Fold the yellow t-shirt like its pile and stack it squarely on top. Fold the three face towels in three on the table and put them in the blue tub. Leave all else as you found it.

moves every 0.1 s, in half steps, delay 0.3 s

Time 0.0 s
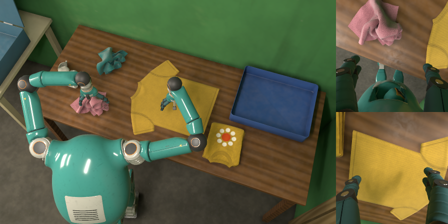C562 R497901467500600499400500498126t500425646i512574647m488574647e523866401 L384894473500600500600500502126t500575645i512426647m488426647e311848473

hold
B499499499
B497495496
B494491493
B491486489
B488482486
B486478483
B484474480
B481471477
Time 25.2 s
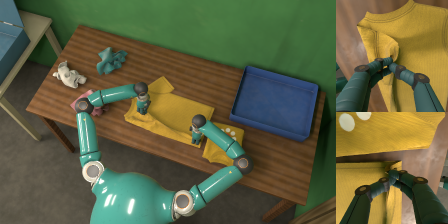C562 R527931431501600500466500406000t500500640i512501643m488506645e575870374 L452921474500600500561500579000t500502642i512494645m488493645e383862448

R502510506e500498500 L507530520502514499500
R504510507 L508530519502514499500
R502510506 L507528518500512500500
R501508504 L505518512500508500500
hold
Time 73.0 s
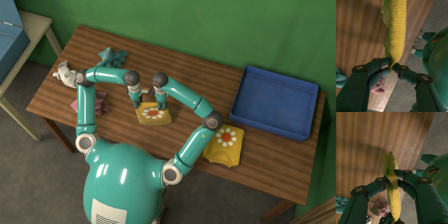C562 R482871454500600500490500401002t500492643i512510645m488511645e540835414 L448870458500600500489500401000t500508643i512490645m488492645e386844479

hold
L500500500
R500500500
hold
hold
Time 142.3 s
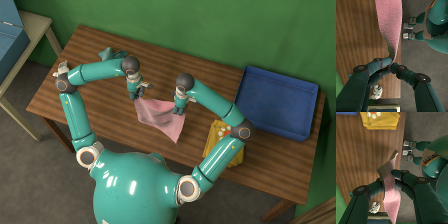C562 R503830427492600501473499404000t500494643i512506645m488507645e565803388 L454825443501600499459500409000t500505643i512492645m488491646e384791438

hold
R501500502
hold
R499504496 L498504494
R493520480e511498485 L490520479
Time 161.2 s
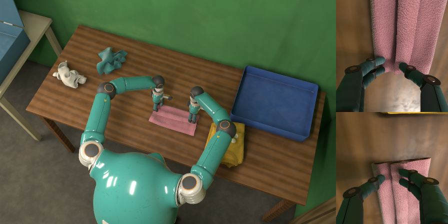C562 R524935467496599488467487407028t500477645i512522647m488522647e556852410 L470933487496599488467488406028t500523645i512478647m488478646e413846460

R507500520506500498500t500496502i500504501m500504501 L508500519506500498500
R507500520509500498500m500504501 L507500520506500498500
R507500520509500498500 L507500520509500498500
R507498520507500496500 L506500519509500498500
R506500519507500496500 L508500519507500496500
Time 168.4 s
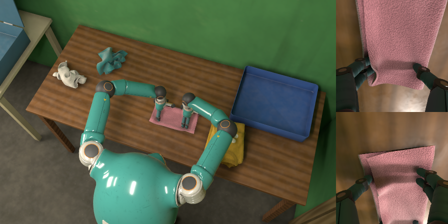C562 R516937466501600502467502406096t500447646i512559646m488560646e557850410 L475936479500600502467502406081t500555645i512456647m488457647e412842460

R501502502t500504501i500500501m500501500 Lt500506499i500486498m500484497
R501502502500500500500t500505501i500497500m500498500 Lt500494501
Ri500496501m500497501 Lt500490502m500497500
Ri500494501m500496502 Lt500486502i500503501m500505502
R500502500500500500500i500494501m500495502 Lt500484502i500511502m500514503
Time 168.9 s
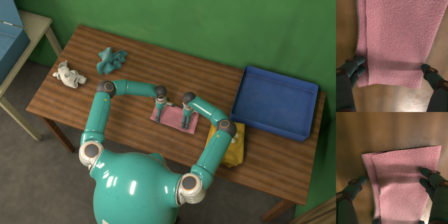C562 R516937468501600502467502406111t500439645i512566646m488566645e556851410 L476936480500600502467502406118t500570643i512436646m488433645e413843460

R500498500i500493501m500495501 L501498502t500479501i500518503m500520503
R500486500t500506502i500491502m500490502 L501484502t500474499i500523502m500524502
R501472502t500517502i500484502m500483502e502476499 L500470500m500518501
R500464500t500525500i500480501m500478501 L500464500t500490499i500509500m500509500
R499466498500496500500t500522499i500483500m500482500 L499468498500496500500t500493499i500508499m500508499
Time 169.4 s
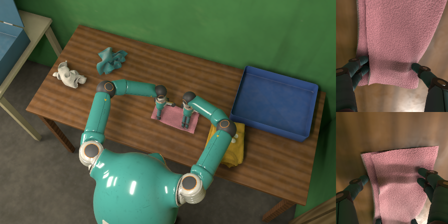C562 R516937467500600501466501406103t500441645i512560646m488561646e556851410 L476936480500600502467502406083t500546646i512446648m488446647e413843460

R503480497500484500500t500518497i500485499m500484498 L496482501497484500500t500489497i500512498m500512498
R507490496503472500500t500486499i500500499m500501499 L495492504496472498500t500517501i500502499m500503499
R507498496504466502500t500490500i500495499m500497499 L494498505496466498500t500512501i500505499m500505499
R506498495503464503500t500499500i500495500m500495500 L493498504496464498500t500504501i500505500m500505500
R506496495501464502500t500511500i500491500m500495500 L493496504496464498500t500495500i500505500m500505500e496492501
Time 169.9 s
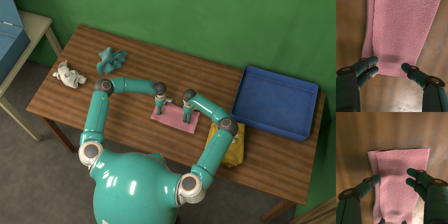C562 R517929467500600502474502403050t500469645i512537647m488535647e557846409 L475928481501600501474502403043t500526644i512465647m488466647e411838460

R506498495503466500500t500512500i500495500m500495500 L493498504496466498500t500494500i500505500m500505500
R507498496504466502500t500505500i500495500m500495500 L494498505496466498500t500495500
R507496496504466502500t500503499i500497499m500497499 L495498504496466498500t500498500i500501500m500501500
R505500496501478502500t500513497i500489498m500490498 L497498503499478498500t500490498i500508499m500507499
Rt500503499i500498499m500498499 L497500500t500499500i500501500m500500501
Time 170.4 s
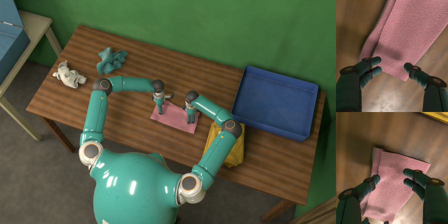C562 R519929466498600505506505400047t500468646i512531647m488532647e561846407 L473927482502600498506498400046t500534645i512470647m488471646e410838460

Rt500500501i500501501m500500501 Lt500492499i500506499m500506499
Rt500495501i500504501 Lt500502501i500497500m500497500
R500500500500500500500 L500500500500500500500m500498500
R502500499500490500500t500499500 L498500501499490498500
R505502496503476500500 L494502502497476500500
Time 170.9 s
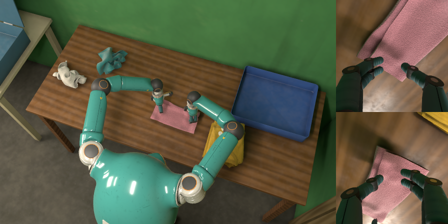C562 R520928466496600506519506402037t500473645i512527646m488527646e563846406 L473927482504600497520497402034t500526645i512475646m488475646e408837460

R506504495504468502500 L491504505496468498500
R506504495503464503500 L491504505496468498500
R505502496501464502500 L491504505496468498500
R505502496503466500500 L493504504496466498500
R506504495504466502500 L493504504497466497500
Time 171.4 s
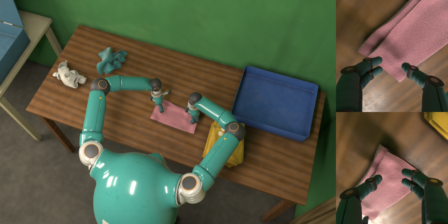C562 R520929465494600507536508407040t500471645i512528647m488528647e565846404 L472928483505600496536494407040t500529645i512472646m488473646e407837461

R506504495504466502500 L493502504497468497500
R506504495503466500500 L491502505496468498500
R506502498503466500500 L491502505496466498500
R505502496503466503500 L491504505496466498500
R506504495503466503500 L493504504496468498500e493494498
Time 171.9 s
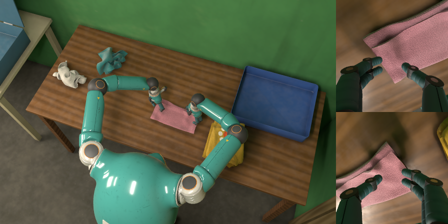C562 R522930464491599507564511424040t500471645i512528647m488528647e568847402 L470928484509599495563491423040t500529645i512472646m488473646e404838461

R506504495503466500500 L493504504496468498500
R507502496503466500500 L492502506497468497500
R506504495504466502500 L490504503496466498500
R506504495504466502500 L493502504496468498500
R505502496501476502500 L497500503497478497500
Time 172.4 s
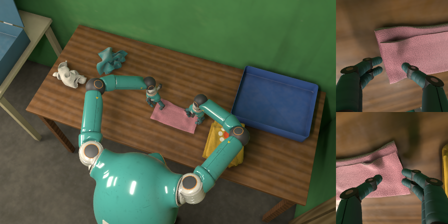C562 R523930463488599506584514448040t500471645i512528647m488528647e569848400 L468929485512599494583487446040t500529645i512472646m488473646e402837460

R502500499500490500500 L498502501499490498500
R498500501 L497502500
hold
L500500500
R500508500 L500508500
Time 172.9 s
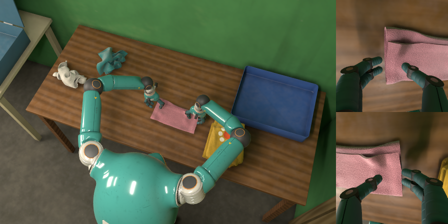C562 R524931462486599505593515467040t500471645i512528647m488528647e571850399 L466930485515599495592484464040t500529645i512472646m488473646e399837460

R500518500 L500518500
R500526500 L500526500
R501526502 L500526500
R503526500 L500524500
R500526500 L500524500
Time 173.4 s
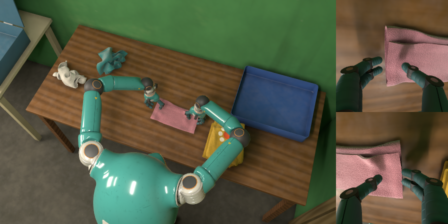C562 R524933462486599505593515467040t500471645i512528647m488528647e570851399 L466932485515599495592484464040t500529645i512472646m488473646e399838461

R499520498 L502518499
hold
hold
R498506501500500503500 L502508499t500498500i500502500m500502500
R496506501t500507499i500495499m500495499 L503508497499500498500t500496499m500503500
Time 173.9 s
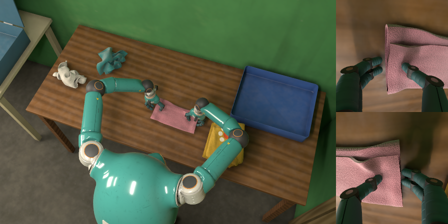C562 R524939462486599506593515467040t500471645i512528647m488528647e570854400 L466937485515599495592484464039t500529645i512472646m488473646e401842461

R494506502501500504500t500515496i500488497m500488497 L506508498499500496500t500488497i500508499m500509499
R494506502501500504500t500523492i500482495m500481495 L506506498498500494500t500486496i500510498m500510498
R497502503501500504500t500522491i500482494m500482494 L503506497498500494500t500481493i500515496m500515496
R498500501502500506500t500518493i500486496m500485496 L503504497498500494500t500479492i500517495m500516495
R500500500502500506500t500514495i500490497m500489497 L503502497498500494500t500482493i500514496m500514496
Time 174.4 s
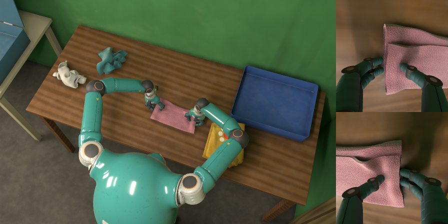C562 R523939462483598506593518467025t500479644i512521645m488521645e570855400 L467937485517598495592483464029t500523644i512476645m488477645e401842461

R500502500502500506500i500490498m500489497 L502502499496500495500t500486495i500511497m500511497
R498502501502500506500t500515494i500489497m500488496 L502504499496500495500t500488496i500509498m500508498
R496502501501500507500 L502504499498500494500i500510498m500508498
R496502501502500509500t500516493i500488496m500487496 L503504497498500491500t500487495i500511497m500510497
R497502503503500510500t500517492 L503504497497500490500t500486494i500512496
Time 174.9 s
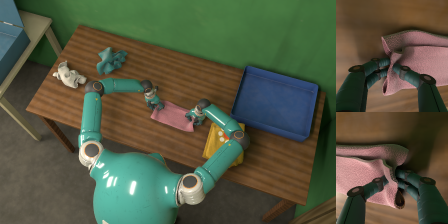C562 R522939462478597508592523468008t500487642i512512644m488513644e571856398 L468937485522597492590477464003t500509640i512489643m488491642e399844461

R497500503504500507500i500487495m500486495 L503504497496500493500t500485493i500512495m500511496
R498502501501500504500t500518492 L503506497496500495500i500513495m500512496
R497502500
Ri500487495
Rt500518491m500486494 Lt500486493
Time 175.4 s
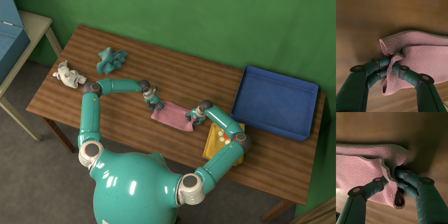C562 R521939463472595510590530468007t500487643i512512644m488512644e573858396 L469937485528595490589470465002t500508642i512489644m488490644e396846461

Ri500486495m500485494 Lt500485493i500513495
Lm500512495
Lt500484492i500514495
Rt500519491 Lm500513495
L500504497500500500500
hold
Ri500486494 Lt500483491i500515494
Lm500513494
hold
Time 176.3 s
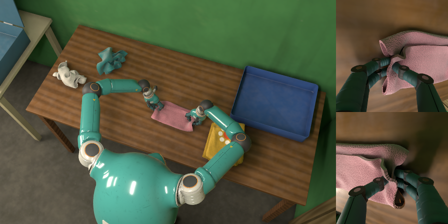C562 R521939463471595510590531468007t500488643i512512645m488512645e573858396 L469937484529595490588469465001t500509642i512489645m488491644e395846461

hold
R498490501e501486502 L502492499
R498476501 L503480497
R498468501 L502472499m500514494
R497466500i500485494m500484494 L502468499e499474498
R497468500 L502468499
R500468503t500519490 L501466502
R505456515501500502500t500520490 L506456513
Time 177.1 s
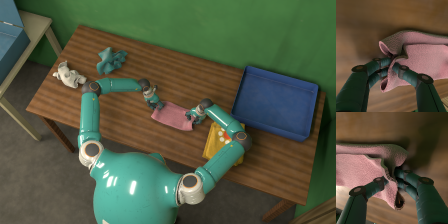C562 R521935463471595510590530468007t500488644i512512645m488512645e573855396 L469934484529595490588469465001t500509642i512490645m488491644e394844461

R509444529m500484493 L509444523499498498500
R513436536500500503500 L512438529
R511438535500500503500 L510440531497498497500t500482491
R510438536501500504500 L512438529497498497500
R511438535i500485494 L510438531
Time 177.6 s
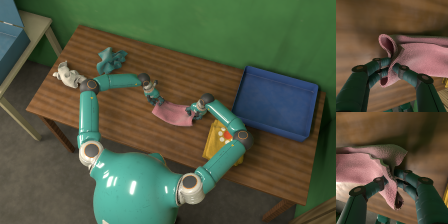C562 R522924466471595511590531468007t500488644i512511645m488512645e573850396 L471922487530595490588469465001t500509643i512490645m488491645e394838460

R513436536501500502500 L512438529499498498500i500515493
R512442532501500502500 L511444528
R507464520 L506466516499498498500m500515493
hold
L500500500t500482490
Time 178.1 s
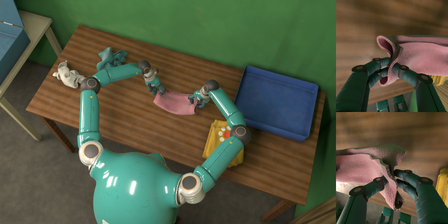C562 R525907476468594511589533468007t500487644i512511645m488512645e570844400 L474905495532594489588466468001t500508643i512490645m488491645e397833460

hold
R500500500
hold
hold
hold
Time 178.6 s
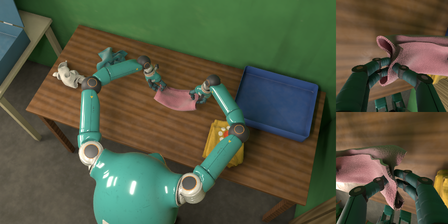C562 R526902479468594511589534469007t500487644i512511645m488511645e568842401 L474901497533594489588465469001t500508643i512490645m488491645e398832460

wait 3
B501497500
B503493499
B505490499
B506486498
B508483498
B509480498
B511477497
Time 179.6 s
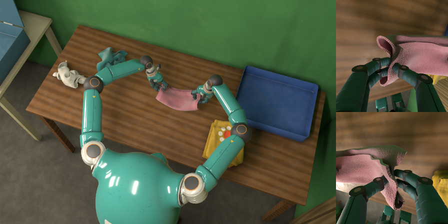C562 R530902479468594511589534468007t500487644i512511645m488511645e571842401 L478901497533594488588465468001t500508643i512490645m488491645e401832460

B512474497
B513471496
B514469496
B515467496
B516465496
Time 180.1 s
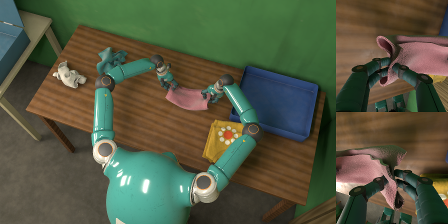C562 R544902479468594512588534467007t500487644i512511645m488511645e584842401 L493901498532594488588465468001t500508643i512490645m488491645e414832462

B516463496
B517462495
B517461495
B518461495
B518461496
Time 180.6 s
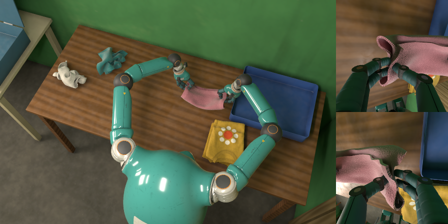C562 R567902479468594512588534466007t500487644i512511645m488511645e604842401 L516901499532594488588465466001t500508643i512490645m488491645e436832464

B518461496
B517461495
B517462495
B517463495
B516464496
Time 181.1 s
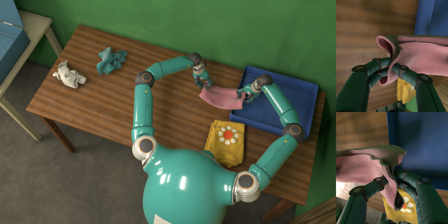C562 R595902479469594513587534464007t500487644i512511645m488511645e633842400 L544901500532594487587466464001t500508643i512490645m488491645e466832466

B515466496
B514468496
B514470496
B513473497
B511476497
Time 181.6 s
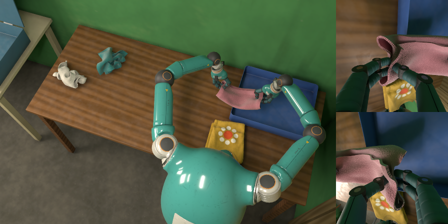C562 R616902478469594513586534463007t500487644i512511645m488511645e651842399 L566901500532594486586466463001t500508643i512490645m488491645e485832468

B509479498
B508482498
B507485498
B505488498
B504492499
